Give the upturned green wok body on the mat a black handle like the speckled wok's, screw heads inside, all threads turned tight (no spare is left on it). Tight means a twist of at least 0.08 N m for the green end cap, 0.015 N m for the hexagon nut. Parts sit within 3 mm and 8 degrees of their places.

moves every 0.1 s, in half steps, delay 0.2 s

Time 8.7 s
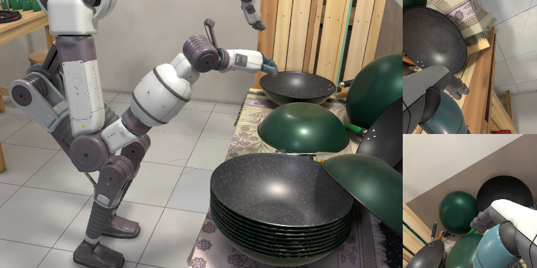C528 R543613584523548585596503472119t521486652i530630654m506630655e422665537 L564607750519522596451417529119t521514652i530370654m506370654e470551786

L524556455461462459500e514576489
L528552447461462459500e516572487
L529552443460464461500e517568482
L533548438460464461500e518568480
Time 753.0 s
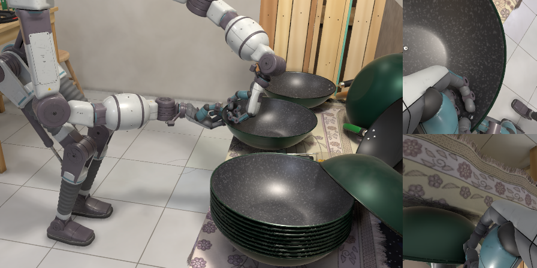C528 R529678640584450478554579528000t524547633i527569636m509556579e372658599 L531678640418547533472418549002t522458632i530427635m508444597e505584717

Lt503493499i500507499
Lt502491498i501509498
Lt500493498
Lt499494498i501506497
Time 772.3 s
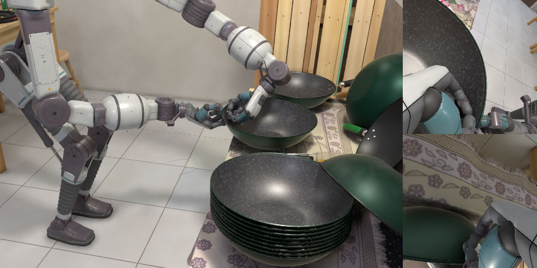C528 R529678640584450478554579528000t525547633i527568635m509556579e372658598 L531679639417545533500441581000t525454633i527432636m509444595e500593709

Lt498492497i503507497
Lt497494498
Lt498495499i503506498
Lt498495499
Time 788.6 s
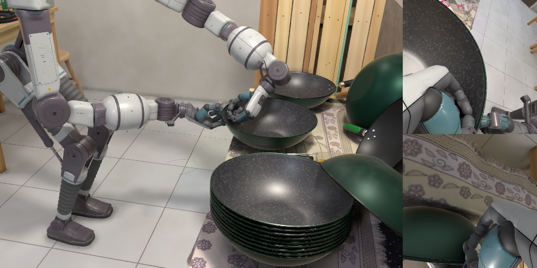C528 R529678640584450478554579528000t525547633i527569635m509556579e372658598 L531679639417545533500441581000t524454633i528432636m509444595e500593709

Lt498505500i501495499
hold
hold
Lt500503501
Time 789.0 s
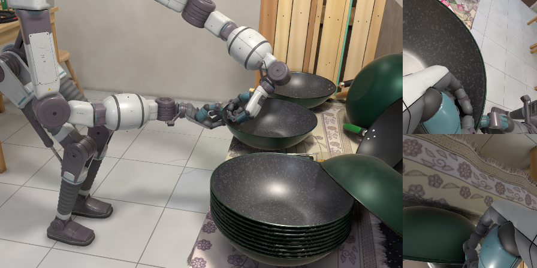C528 R529678640584450478554579528000t525547633i527569635m509556579e372658598 L530679639417545533500441581001t523457632i529428635m509444595e500594709

Li499499501
Lt501500500i499500500
Li499499500m500501499
Lt501501501i499498500m500501498
Lt501500501i498500500
Lt501497501i499504500
Lt501496501
Lt500496501i500505501
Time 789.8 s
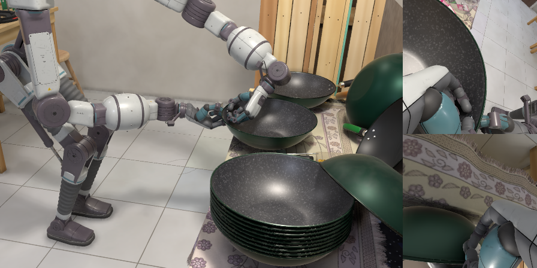C528 R529678640584450478554579528000t525547633i527569635m509556579e372658598 L530679639417545533500441581000t524457632i527427635m509445593e500594709

Lt500501500i500505500
Lt500502500i501505500
Lt500498499i500501499m500500499
Lt501495498i501502498m500501496
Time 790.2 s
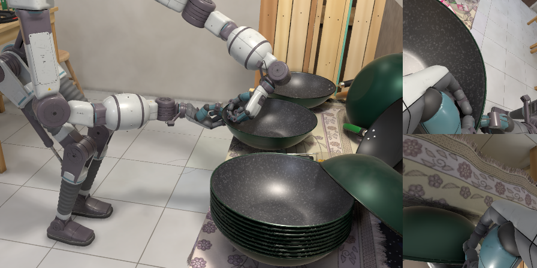C528 R529678640584450478554579528000t525547633i527569635m509556579e372658598 L530679639417545533500441581000t524456633i527433636m509445593e500594709

Lt501492497i501504497
Li501505497m500501496
Li501506497m500500496
Lm500500496
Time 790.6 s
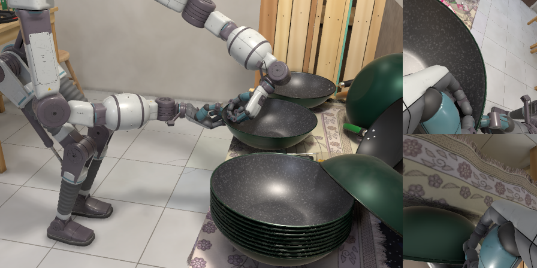C528 R529678640584450478554579528000t525547633i527569635m509556579e372658598 L530679639417545533500441581000t524455633i528432635m509446590e500594709

Lm500500496
Lt501493497m500500496
hold
Lm500500496
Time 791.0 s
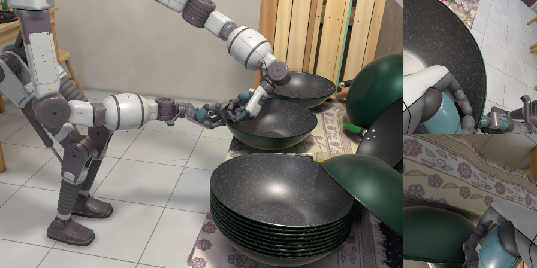C528 R529678640584450478554579528000t525547633i527569635m509556579e372658598 L530679639417545533500441581000t524455633i528432635m509446584e500594709

hold
hold
R502500500511494496500 Lm500499498
R502500500521490492500
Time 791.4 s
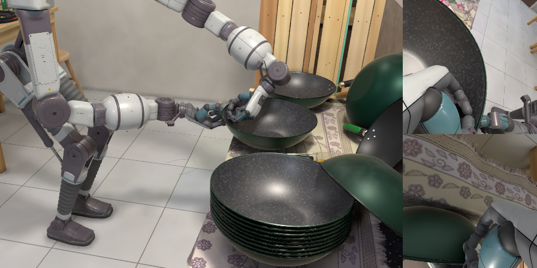C528 R529678640584450478554579528000t525547633i527569635m509556579e372658598 L530679639417545533500441581000t524455633i528432635m509446581e500594709

R502502498515492495500
hold
hold
hold
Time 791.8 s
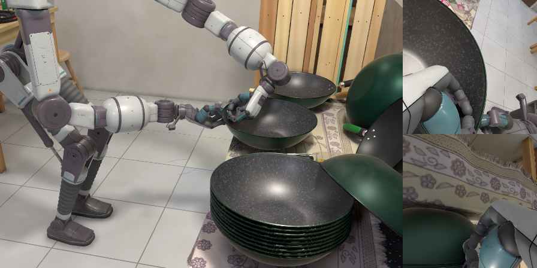C528 R529677640583449477556574538000t524547633i527569635m509556579e374658593 L530679639417545533500441581000t524455633i528432635m509445579e500594709

hold
R500500498511494494500
R500502498520490490500
R502502498515492495500
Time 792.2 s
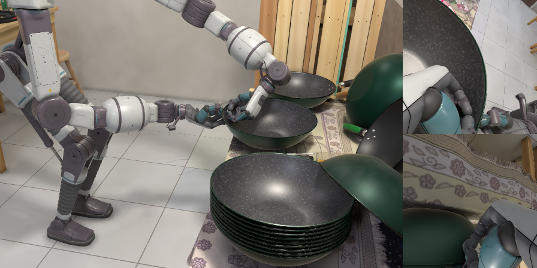C528 R529677640582448477556571541000t524547633i527569635m509556579e375657590 L530679639417545533500441581000t524455633i528432635m509445579e500594709

R502502498506496499500
hold
hold
hold
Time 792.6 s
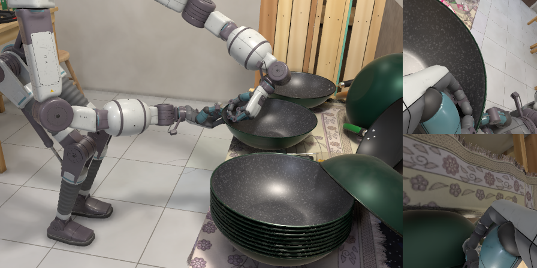C528 R529677640582447476557567548000t524547634i527568635m509556579e377657585 L530679639417545533500441581000t524455633i528432635m509445579e500594709

R500500500511494496500
R500500500521490492500
R500500498515492493500
hold
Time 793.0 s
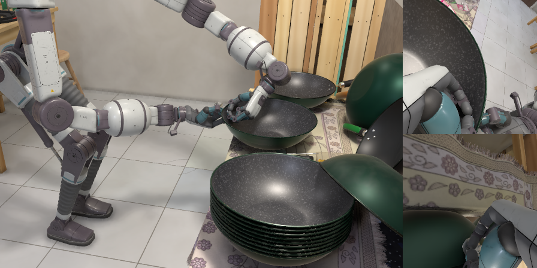C528 R529677640581447475557561555000t524547634i527568635m509556579e380656581 L530679639417545533500441581000t524455633i528432635m509445579e500594709

hold
Rt501506496i501494497
Rt501504497i501496498
Rt501503498i501497499m500500501
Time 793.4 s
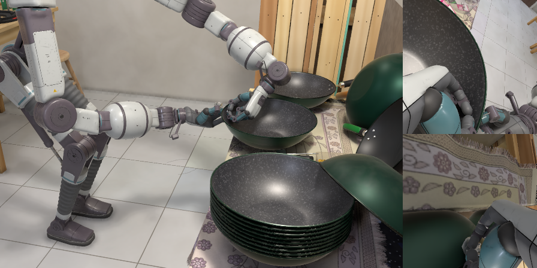C528 R529677640581446475557559558000t524547634i527568635m509556579e381655579 L530679639417545533500441581000t524455633i528432636m509445579e500594709

hold
Rm500500502
R502500500502498500500
R502500500511494496500
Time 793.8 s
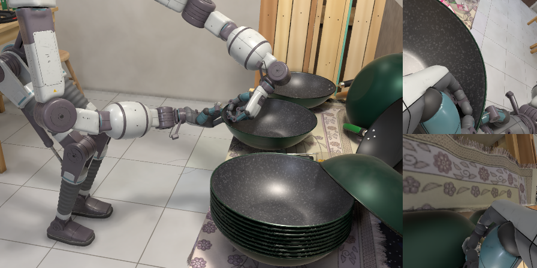C528 R529677640581446475557559558000t524546633i528568636m509556580e381655579 L530679639417545533500441581000t524455633i528432636m509445579e500594709

R500500498521490492500
R502502498515492493500t501505498i500497498
R502502498i500496498m500500499
Rt501506497
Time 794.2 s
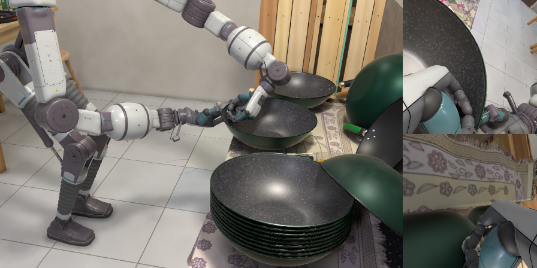C528 R528677640580445474556551566000t524546633i528568636m509556581e386653574 L530679639417545533500441581000t524455633i528432636m509445579e500594709

Rt502507497i501494497m500500498
hold
hold
Rt502507496 Lt501497499i501503498
